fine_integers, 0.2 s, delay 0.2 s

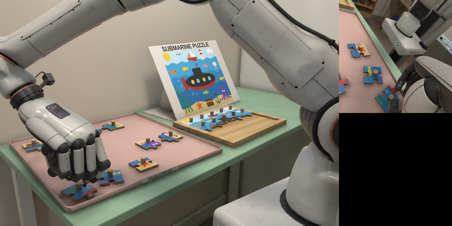R 400 376 33, -1 0 -100, -79 -62 0, 10, tips 24 44 154, 25 89 156, 9 62 105, -14 57 94, -30 55 85. Base. Camera -204 538 374, 80 -53 -30, -55 -83 -1
40041,37579,3276,28253,-13726,-136,998,2424,4409,15418,2476,8879,15636,918,6196,10537,-1389,5729,9398,-2998,5544,8475,0,0,0

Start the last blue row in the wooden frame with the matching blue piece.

40173,37607,2400,28205,-13861,-131,987,2459,4493,15416,2464,8845,15625,898,6165,10475,-1395,5742,9338,-3040,5526,8477,-2,-6,0
